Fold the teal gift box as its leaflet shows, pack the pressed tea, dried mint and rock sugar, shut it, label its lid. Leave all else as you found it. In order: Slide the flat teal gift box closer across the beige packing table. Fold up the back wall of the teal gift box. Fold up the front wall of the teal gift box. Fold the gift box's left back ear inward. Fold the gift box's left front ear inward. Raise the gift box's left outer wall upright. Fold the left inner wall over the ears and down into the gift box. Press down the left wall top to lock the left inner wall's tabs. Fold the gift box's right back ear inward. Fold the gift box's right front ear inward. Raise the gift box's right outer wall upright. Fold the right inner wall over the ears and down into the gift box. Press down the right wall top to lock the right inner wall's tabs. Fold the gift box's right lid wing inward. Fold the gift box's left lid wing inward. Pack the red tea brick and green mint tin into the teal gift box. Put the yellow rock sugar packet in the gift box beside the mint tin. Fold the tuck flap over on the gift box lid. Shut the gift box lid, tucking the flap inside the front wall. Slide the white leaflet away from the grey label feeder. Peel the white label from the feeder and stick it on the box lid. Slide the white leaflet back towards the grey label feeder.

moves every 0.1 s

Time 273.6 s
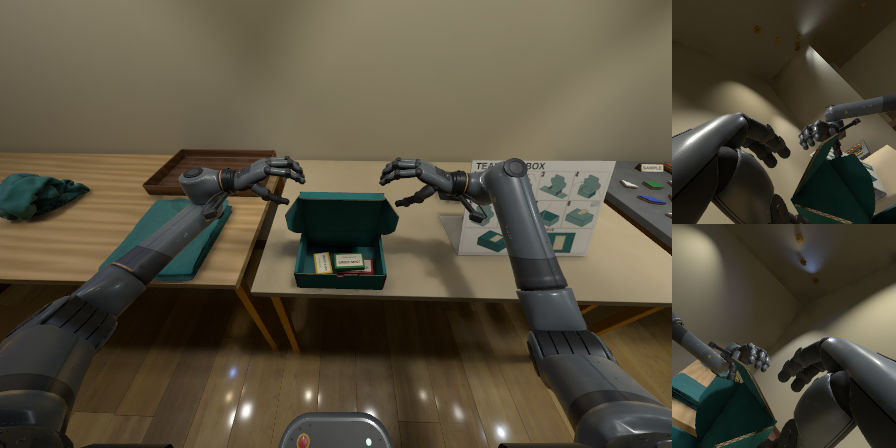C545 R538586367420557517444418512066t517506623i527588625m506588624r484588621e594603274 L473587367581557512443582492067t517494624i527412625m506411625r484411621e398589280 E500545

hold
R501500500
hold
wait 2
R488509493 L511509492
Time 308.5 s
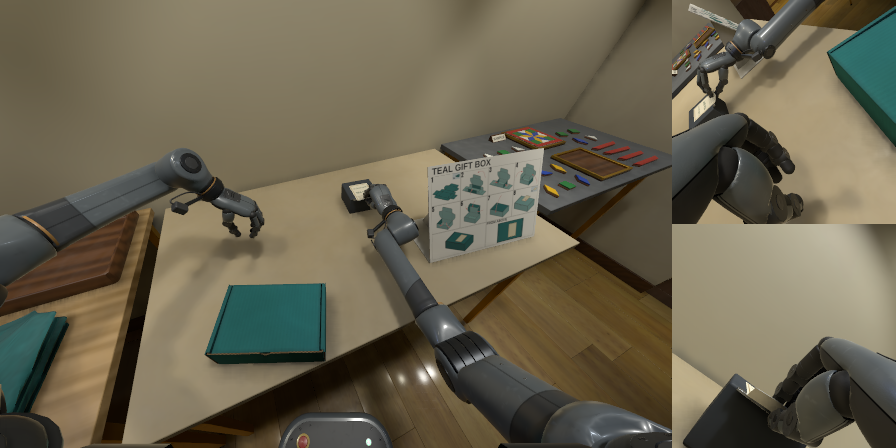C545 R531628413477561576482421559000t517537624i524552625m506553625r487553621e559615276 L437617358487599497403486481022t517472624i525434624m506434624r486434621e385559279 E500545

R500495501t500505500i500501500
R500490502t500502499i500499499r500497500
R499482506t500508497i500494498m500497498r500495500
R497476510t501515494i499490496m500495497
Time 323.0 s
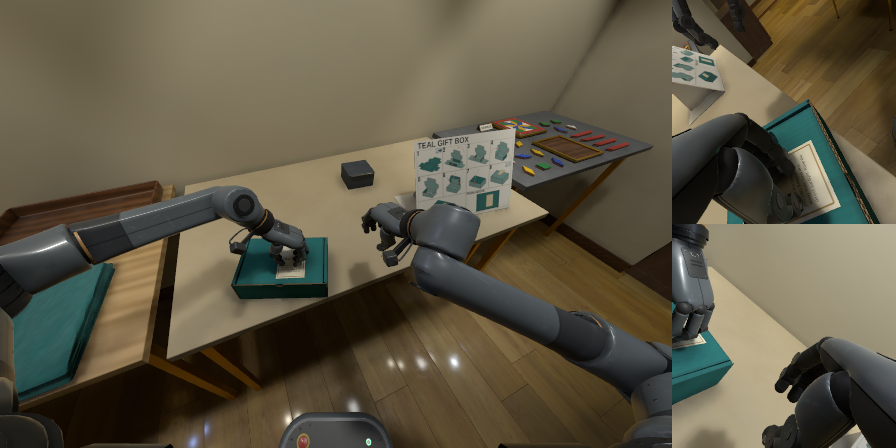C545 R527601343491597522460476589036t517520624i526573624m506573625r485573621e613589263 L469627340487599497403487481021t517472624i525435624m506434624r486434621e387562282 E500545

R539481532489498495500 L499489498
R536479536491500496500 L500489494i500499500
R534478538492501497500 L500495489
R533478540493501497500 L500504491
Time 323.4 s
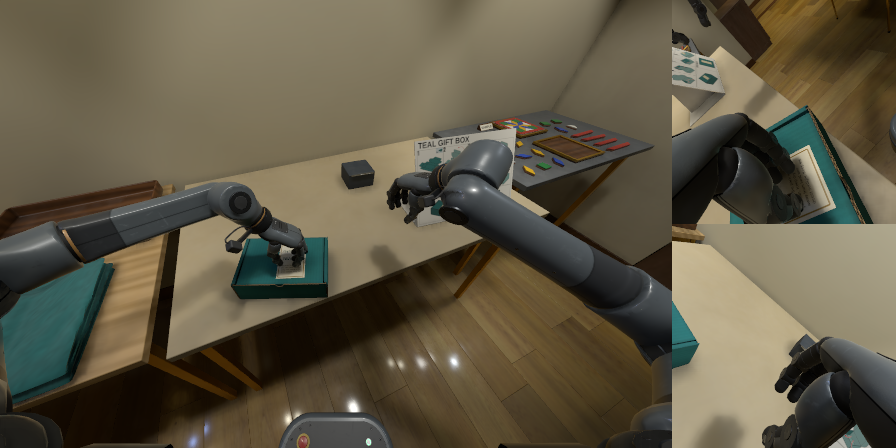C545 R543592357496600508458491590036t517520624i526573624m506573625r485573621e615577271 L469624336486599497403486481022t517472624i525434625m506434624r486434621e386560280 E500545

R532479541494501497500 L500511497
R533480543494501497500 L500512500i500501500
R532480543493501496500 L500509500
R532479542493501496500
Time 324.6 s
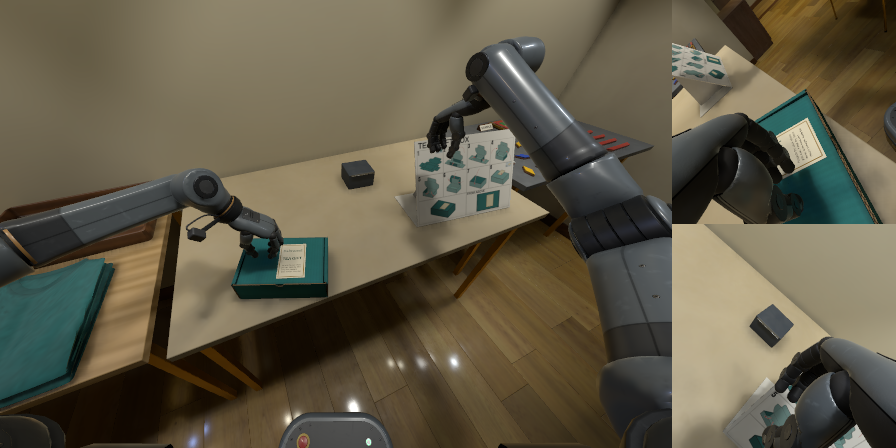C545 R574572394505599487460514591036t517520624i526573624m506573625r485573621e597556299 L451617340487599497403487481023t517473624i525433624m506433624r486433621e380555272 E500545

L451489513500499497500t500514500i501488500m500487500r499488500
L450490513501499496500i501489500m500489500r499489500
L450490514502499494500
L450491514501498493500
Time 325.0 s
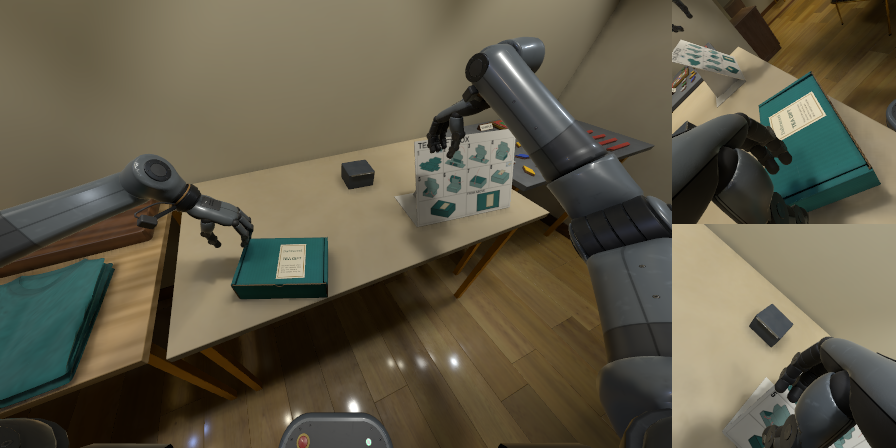C545 R574572394505599487460514591036t517520624i526573624m506573625r485573621e597556298 L432613345492600498402492479047t517485624i526421624m506421624r485421621e377553265 E500545

L453492513501498494500
L469495509501499496500
hold
hold
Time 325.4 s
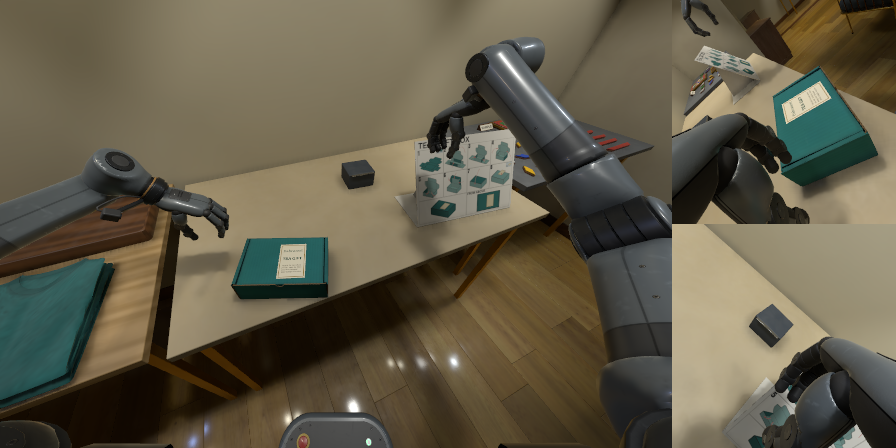C545 R574572394506599487460514591036t517520624i526573624m506573625r485573621e597556298 L417610350501600499403501477050t517486624i527420624m506420624r484420621e377553263 E500545

hold
hold
hold
R499499499 L499500500
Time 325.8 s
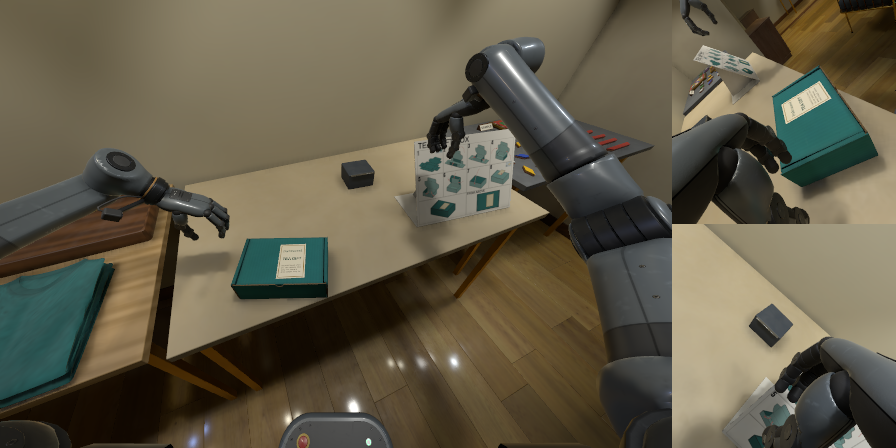C545 R574572394505599487460514591036t517520624i526573624m506573625r485573621e597556298 L417610350501600499403500477050t517486624i527420624m506420624r484420621e377553264 E500545

R499499498 L499500500
R500499497
L500500499
hold
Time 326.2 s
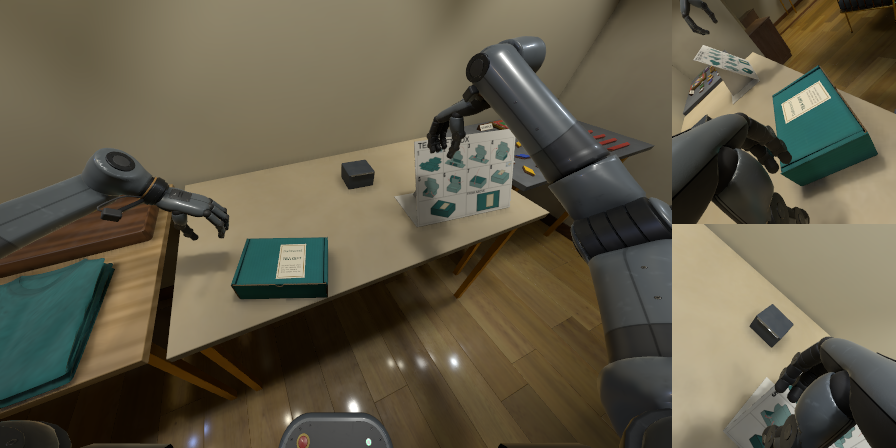C545 R573572394505599487460514591036t517520624i526573624m506573625r485573621e597556298 L417610350501600499403500477050t517486624i527420624m506420624r484420621e377553263 E500545

hold
hold
B506500500
B518500500
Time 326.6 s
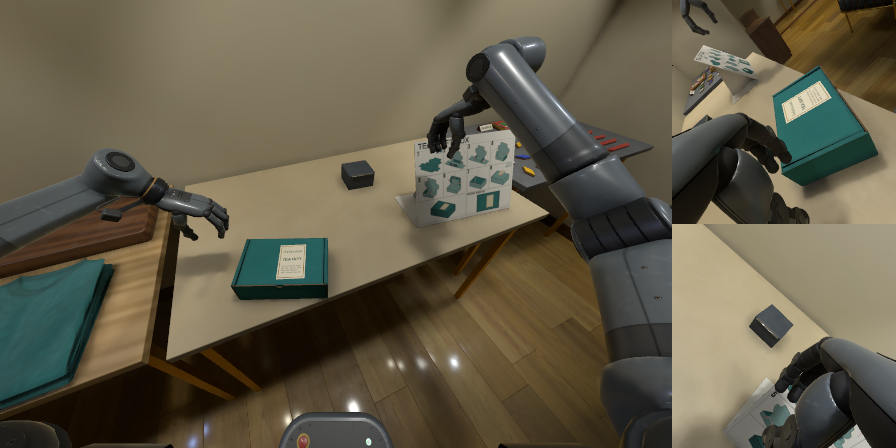C545 R573571394505599488460513591036t517520624i526573624m506573625r485573621e597556298 L417610350501600500403500477050t517486624i527420624m506420624r484420621e377553264 E500545

L500501502 B533500500
R500504506 B545500500
B553500500
B555500500
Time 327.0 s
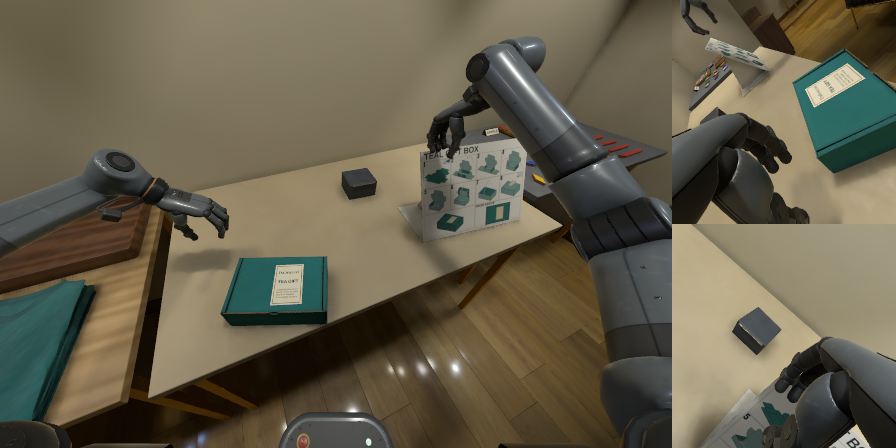C545 R573572394505599487460514591036t517520624i526573624m506573625r485573621e597556294 L417610349501600499403500477050t517486624i527420624m506420624r484420621e377553260 E500545

B552500500
B545500500
B533500500
B518500500
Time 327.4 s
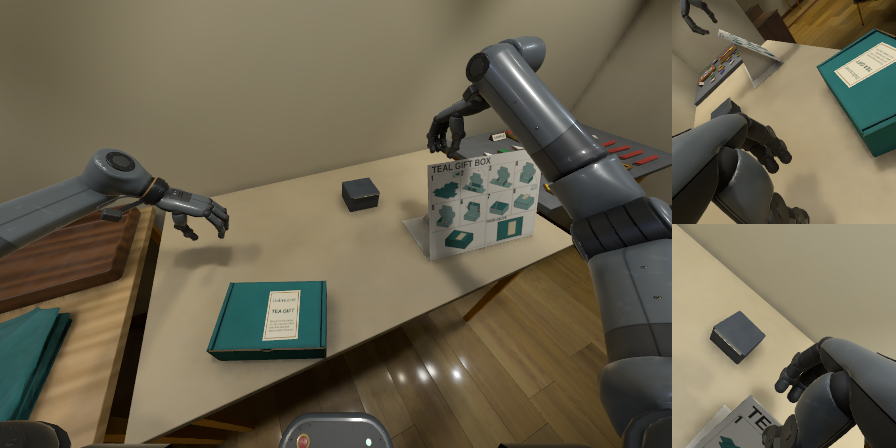C545 R573572393505599487460514591036t517520624i526573624m506573625r485573621e597556297 L417610349501600499403500477050t517486624i527420624m506420624r484420621e377553262 E500545

hold
hold
hold
hold
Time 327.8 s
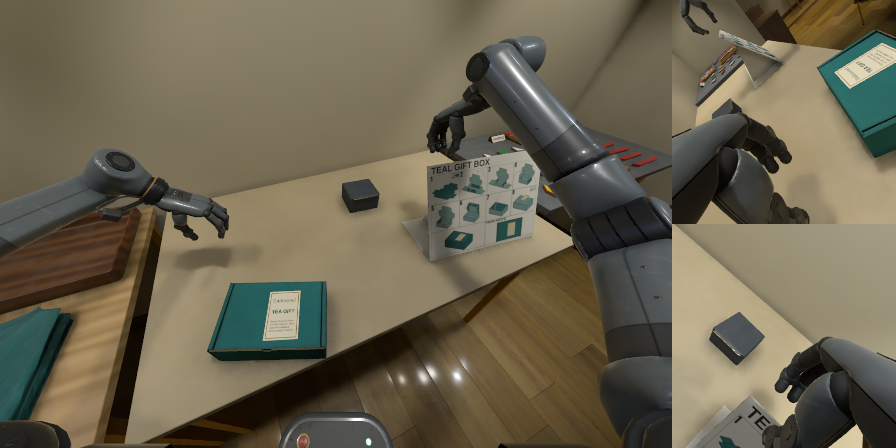C545 R573571394505599488460513591036t517520624i526573624m506573625r485573621e597556299 L417610350501600500403500477050t517486624i527420624m506420624r484420621e377553265 E500545

hold
hold
hold
hold
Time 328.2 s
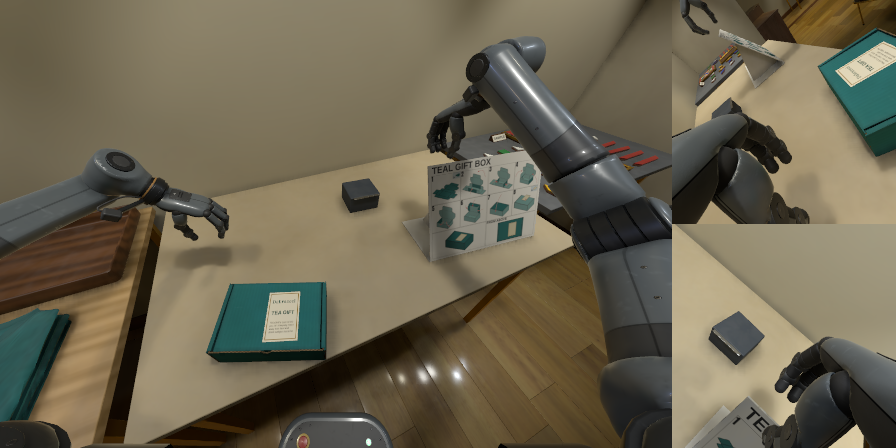C545 R573572394505599487460514591036t517520624i526573624m506573625r485573621e597556298 L417610350501600499403500477050t517486624i527420624m506420624r484420621e377553263 E500545

hold
hold
R500516500
R501530499
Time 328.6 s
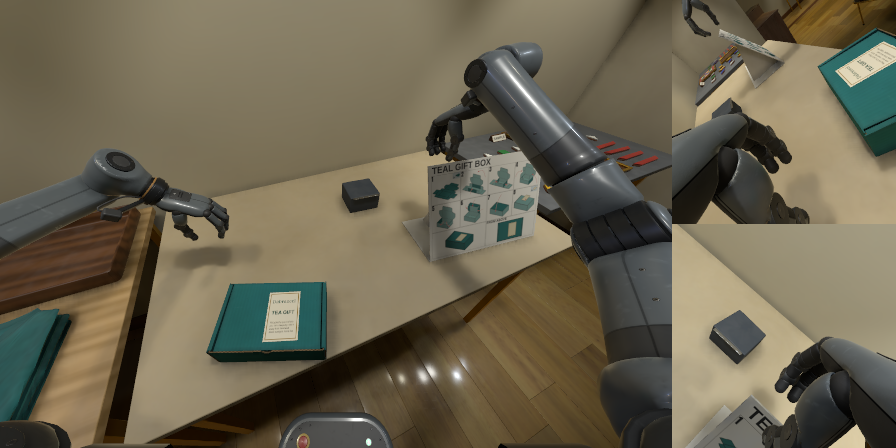C545 R573576393506599487460514591036t517520624i526573624m506573625r485573621e598557297 L417610350501600499403500477050t517486624i527420624m506420624r484420621e377553263 E500545

R502533497
R502526495
R501515496
hold
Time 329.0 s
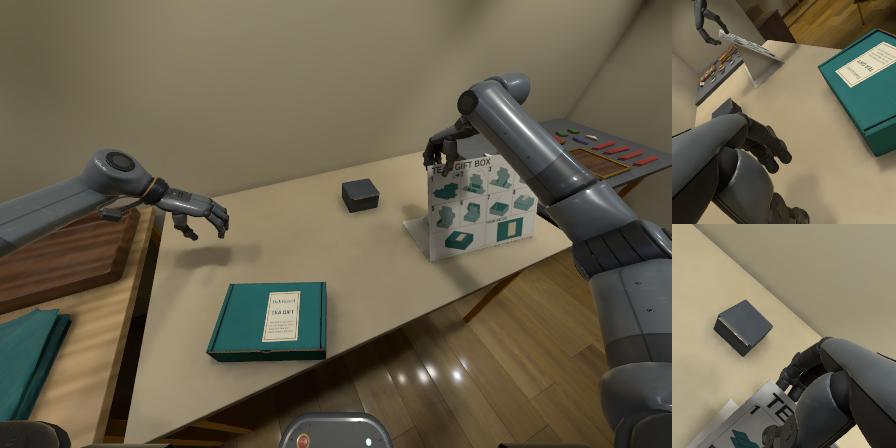C545 R574585392506599487461514591036t517520624i526573624m506573625r485573621e600563294 L417610350501600499403500477050t517486624i527420624m506420624r484420621e376553263 E500545

hold
Rt500504500i500498500m500497500r500496500
Rt500506500i500496500m500495500r501494500
Rm500495500
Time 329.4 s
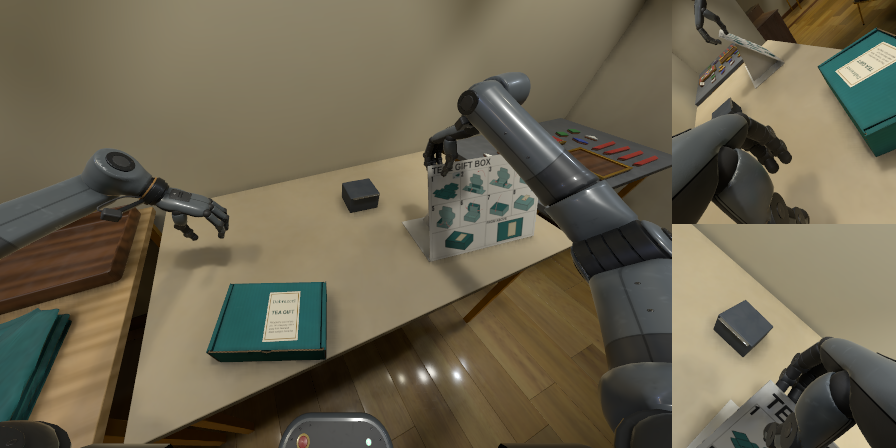C545 R574585392506599487461514591029t517524624i526570624m506569625r485569621e600563294 L417610350501600499403500477050t517486624i527420624m506420624r484420621e377553263 E500545

Rt500505500i500496500m500495500r501494500
Rt500504500i500496500m500495500r501494500
Rt500504500i500496500m500495500r501494500
Rt500504500i500496500m500495500r501494500
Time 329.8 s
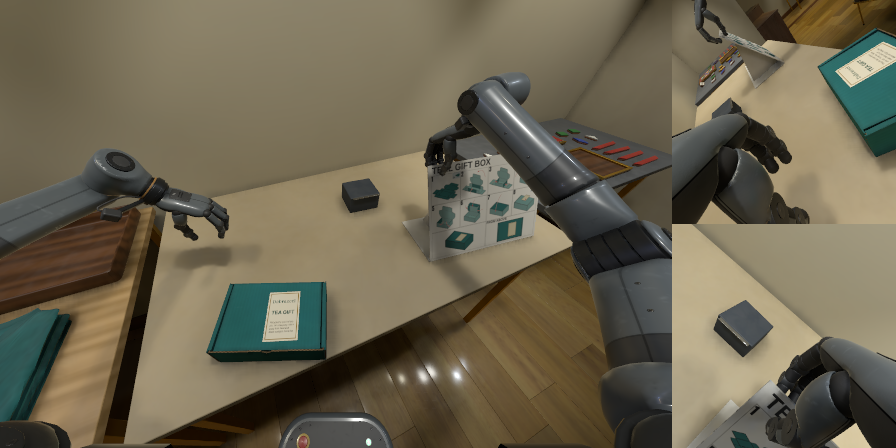C545 R574585392506599487461514591018t517529624i525565624m506563625r486562621e600563294 L417610350501600499403500477050t517486624i527420624m506420624r484420621e377553263 E500545

Rt500504500i500496500m500495500r501494500
Rt500504500i500496500m500495500r501494499
Rt500504500i500496500m500495500r501494499
Rt500504500i500496500m500495500r500495500
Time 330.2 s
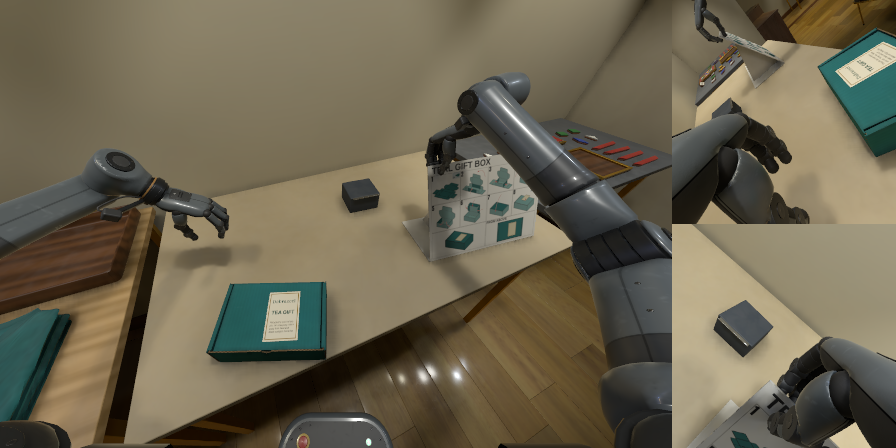C545 R574585392506599487461514591008t517534624i525561624m506557625r487554621e600563294 L417610350501600499403500477050t517486624i527420624m506420624r484420621e377553263 E500545

Rt500504500i500496500m500495500
Rt500505500i500496500m500495500r500501500
Rt500505500i500496500
Rt500500499i500495500m500499499
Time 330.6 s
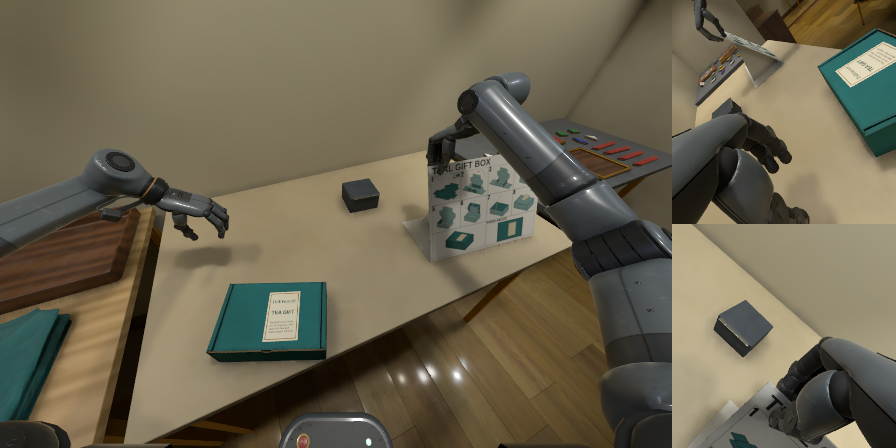C545 R574585392506599487461514591001t517537624i524556625m506553626r487554621e600563295 L417610350501600499403500477050t517486624i527420624m506420624r484420621e377553263 E500545

Rt500499499i500497500
Rt501506498i500499499m500497498r500499500
Rt501511498i500498499m500496499
Rt501514496i500496498m500496499r500498499
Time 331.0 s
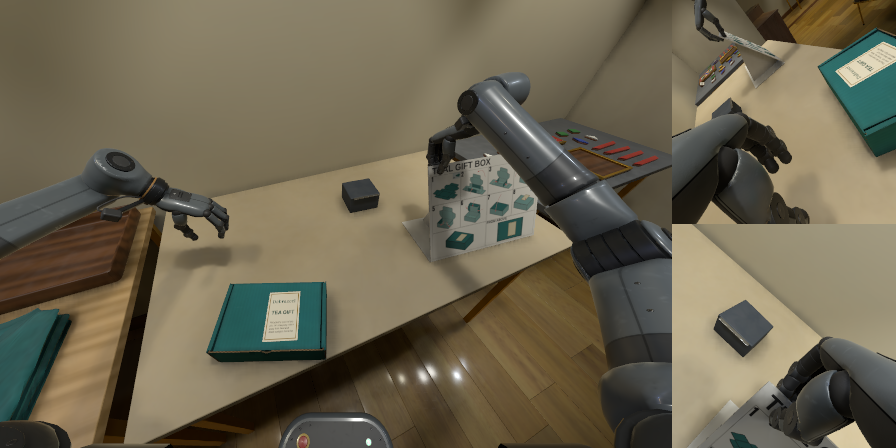C545 R574585392506599487461514591000t517538624i524556625m506553625r487554621e600563294 L417610350501600499403500477050t517486624i527420624m506420624r484420621e377553263 E500545

R497500499m500495498
R492500498t501510497i500494498
R484500496
R478500494
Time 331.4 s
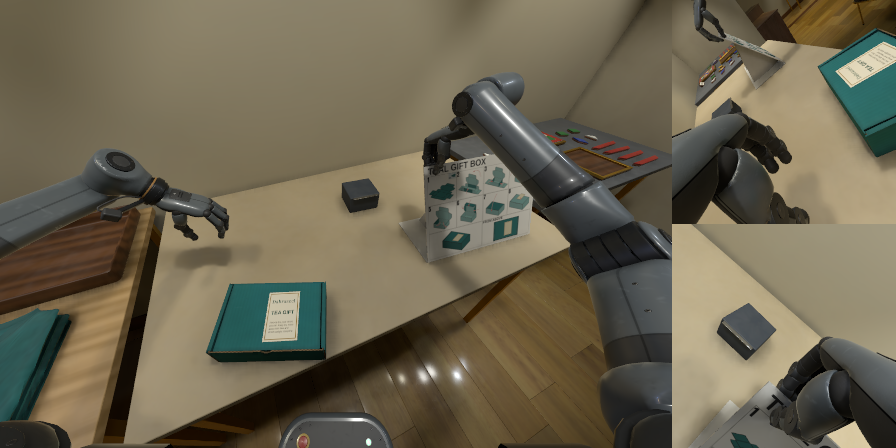C545 R571585391505599487461514591000t516539624i524555625m506553625r487554621e600564294 L417610350500600499403500477050t517486624i527420624m506420624r484420621e376553263 E500545

R472500492
R467500491
R464500490
R464500490
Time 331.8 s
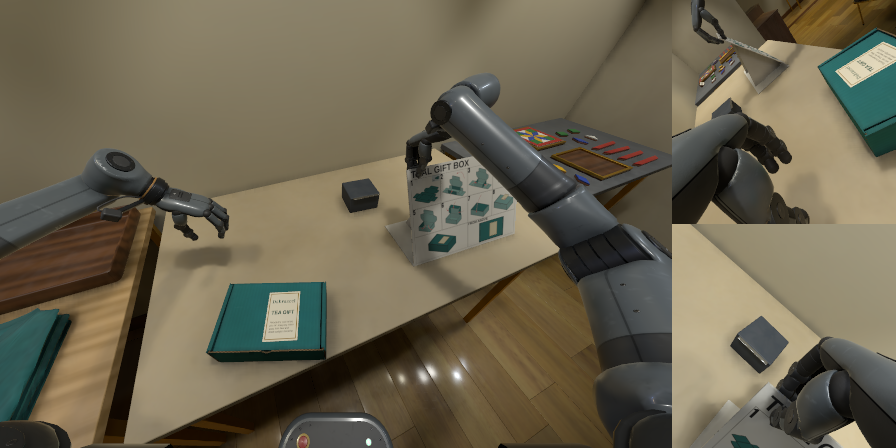C545 R556585387506599487460514591000t516538624i524555624m506553625r487554621e598566295 L417610350500600499403500477050t517486624i527420624m506420624r484420621e377553263 E500545

R464500490
R463500490
R464500490e492501505
R466500490e492500505
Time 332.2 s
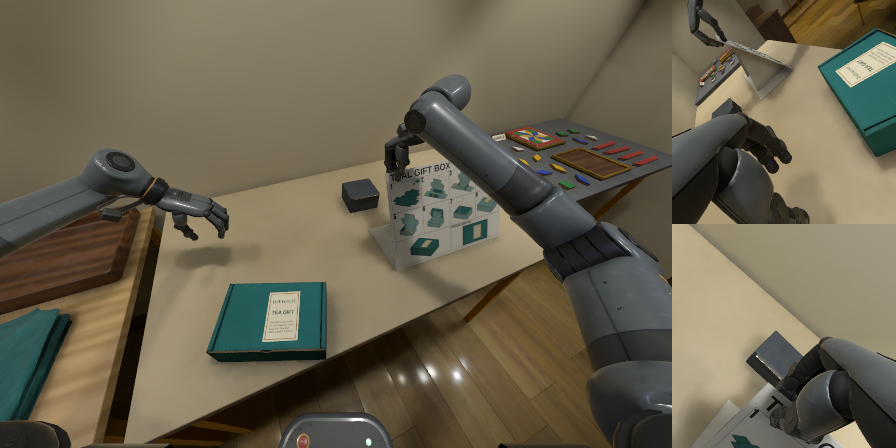C545 R540585383506599487460514591000t516538624i524555624m506553625r487554621e595567298 L417610350501600499403500477050t517486624i527420624m506420624r484420621e377553263 E500545

R469500491
R472500492
R478499494
R485499496t502508497i500497498m500496498r500499500
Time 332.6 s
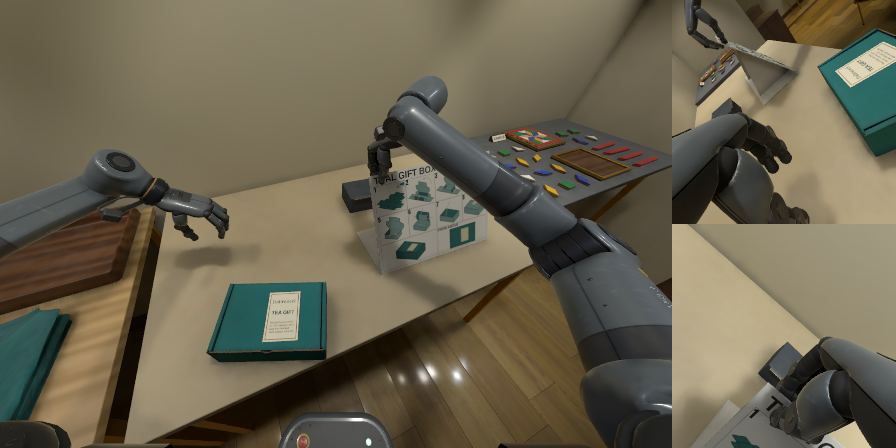C545 R530585380506599487460515591000t516538624i524555624m506553625r487554621e591568300 L417610350501600499403500477050t517486624i527420624m506420624r484420621e377553263 E500545

R492499498t501503499i500499499m500499499
Rt500499500i500501500m500501500r500501500
Rt500499500i500501500m500501500
Rt500498500i500502500m500502500r500502500
R501500500t500497500i500502500m500502500r500503500
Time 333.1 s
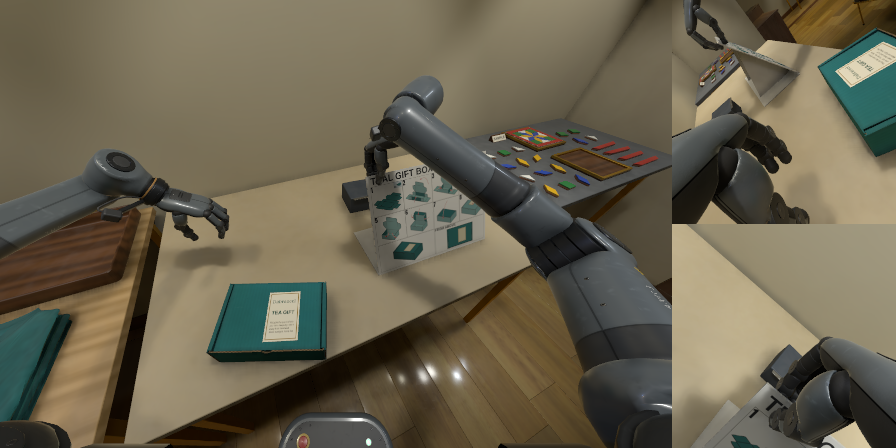C545 R528585380506599487460514591003t516537624i524557624m506556626r487556621e590568300 L417610350501600499403500477050t517486624i527420624m506420624r484420621e377553263 E500545

Rt500494500i500505500m500507499r499506500
Rt500490500i501510500m500511499r499509500
Rt500488500i501513501m500514500r499509500
Ri501509501m500509500r499509500
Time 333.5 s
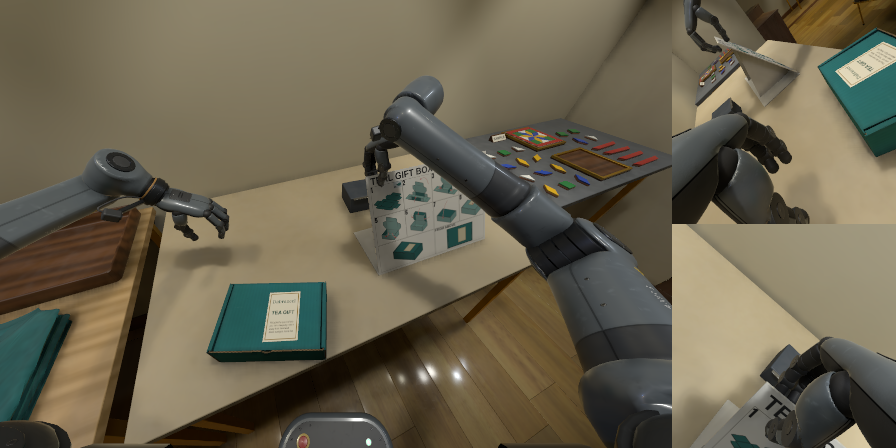C545 R528585380506599487460514591027t516525624i525569625m506569625r486566621e590568300 L417610350501600499403500477050t517486624i527420624m506420624r484420621e377553263 E500545

hold
Ri500501500
hold
Rt501500500r500501500
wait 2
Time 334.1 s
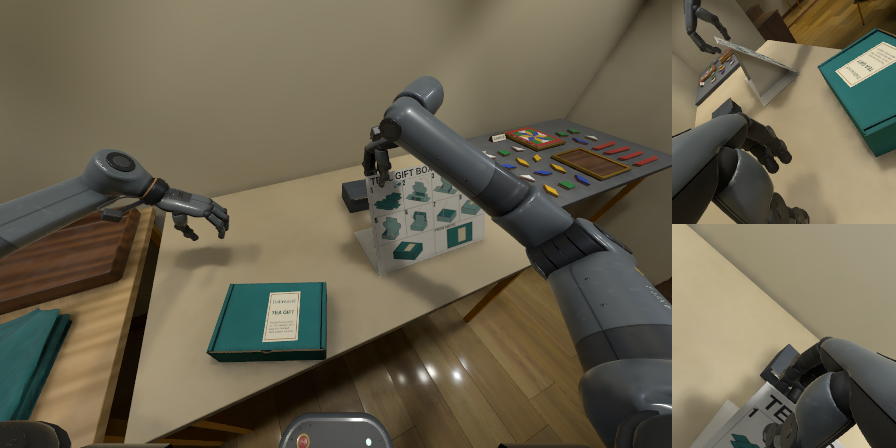C545 R528585380506599487461514591032t517522624i526571625m506571625r485571621e590568300 L417610350501600499403500477050t517486624i527420624m506420624r484420621e377553263 E500545

R494495500t500499500i500501500m500501500r500501500 L500490500t500505500i500495500m500495500r500495500
R486489499t500498500i500502500m500502500r500502500 L500482500t500511500i501489500m500489500r499489500
R475483495t500496500i500504500m500504500r500504500 L500486500t500516500i501485500m500485500r499485500
R468480488502500501500t500498500i500502500m500502500r500501500 L500495499t500517499i502483500m500483500r499484500
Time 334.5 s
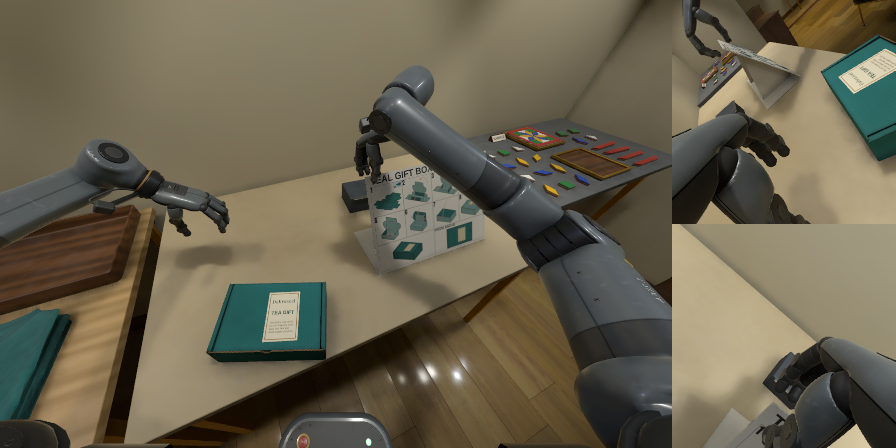C545 R521580379505599487460514591037t517520624i526574625m506574625r485574621e586566303 L416605350500600499403500477076t517499624i528407625m506407625r483407621e376552263 E500545

R471484471506499503500t500494500i501506500m500506500r499506500 Lt500516498i501485499m500483500r499486500
R479490454511497505500t500489500i501511500m500511500r499510500 Lt500511498
R485494446513496507500t500484500i501515500m500515500r499515500 Li500496499r499493500
R487494448513496507500t500482500i502517500m500517500r498517500e524516480
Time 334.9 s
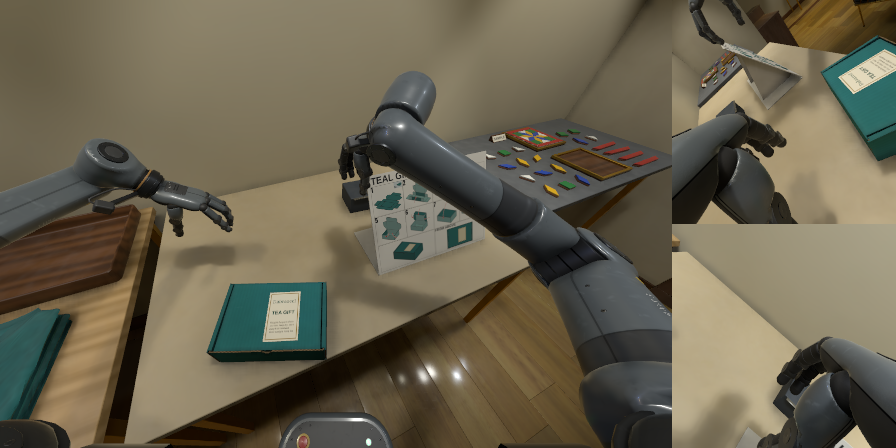C545 R511576361498600503456496590063t517507624i527587625m506587625r484587622e591571299 L417605350501600499403500477096t517513622i529394623m506393625r482394621e376552263 E500545

R492497467508498504500t500482500i502517500m500517500r498517500 Lr500498500
R496500488t500483498i501513499m500518500r499516500
Ri501510498r499511499
hold
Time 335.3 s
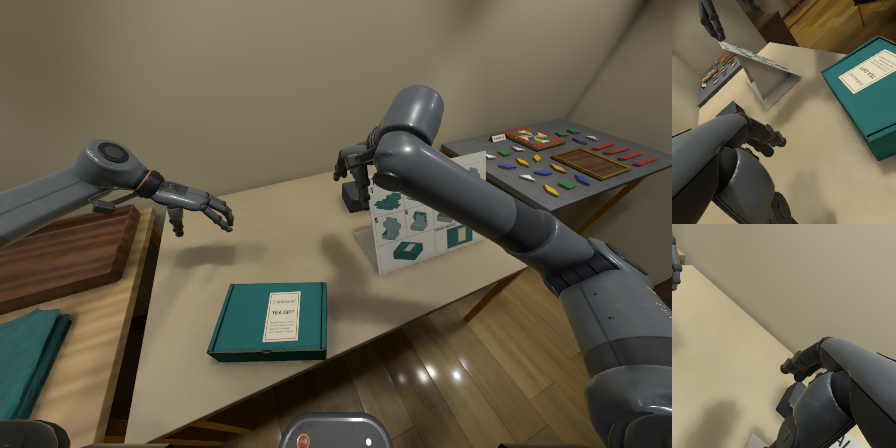C545 R510576355496600508456491589096t517488622i529603624m506607625r482605621e595574295 L417605350501600499403500477096t517513622i529394623m506393625r482393621e377552263 E500545

hold
Rr500501500
R500499499 L500499499
L500499499
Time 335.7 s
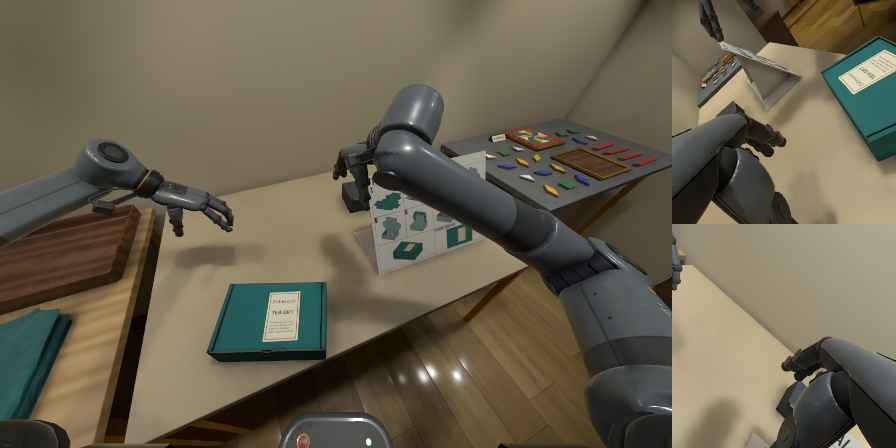C545 R510575355496600508456491589096t517487622i529606624m506607625r482607621e595574295 L417605349500600499403500477096t517513622i529394623m506393625r482393621e376552263 E500545

R501500500
hold
hold
hold
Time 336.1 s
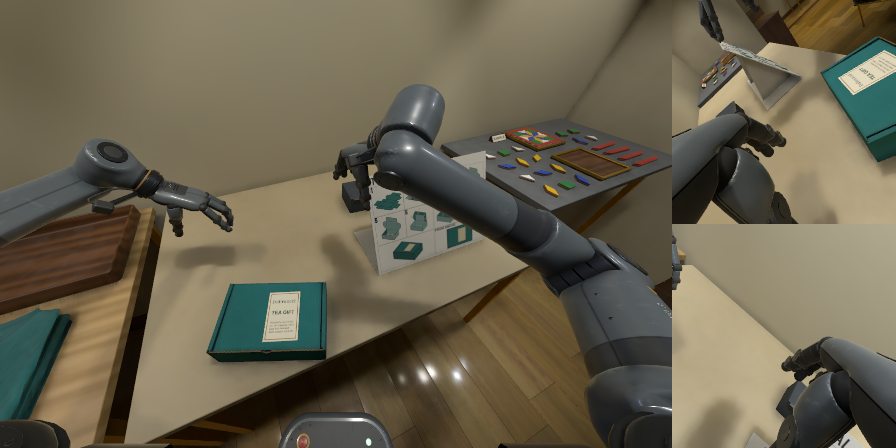C545 R510575355496600508456491589096t517487622i529606624m506607625r482607621e595574295 L417605349500600499403500477096t517513622i529394623m506393625r482393621e376551263 E500545

hold
hold
hold
hold
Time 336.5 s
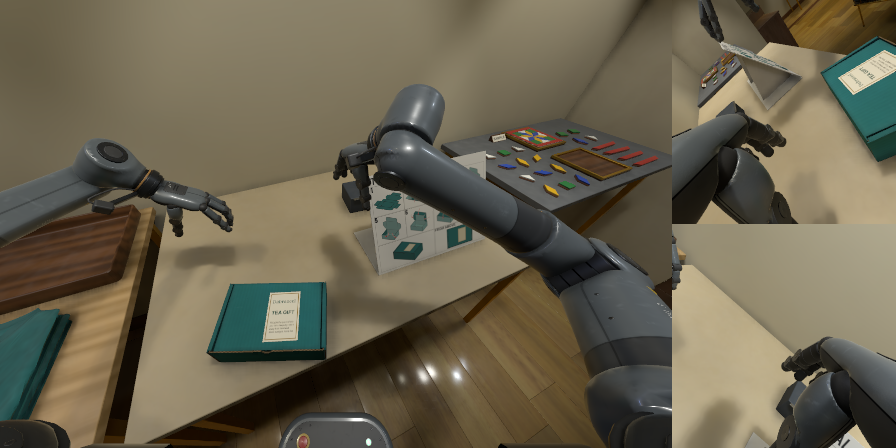C545 R510576355496600508456491589096t517487622i529606624m506607625r482607621e595574295 L417605349501600499403500477096t517513622i529394623m506393625r482393621e376551263 E500545

hold
hold
hold
hold
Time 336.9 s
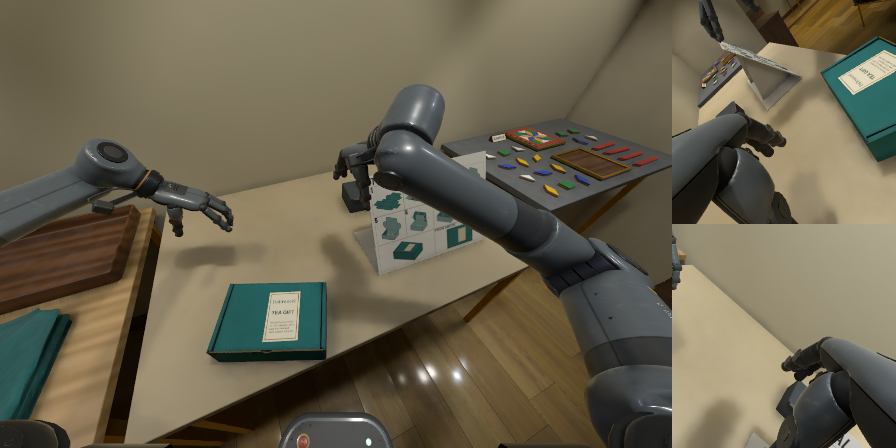C545 R510576355496600508456491589096t517487622i529606624m506607625r482607621e595574295 L417605349501600499403500477096t517513622i529394623m506393625r482393621e376551263 E500545

done
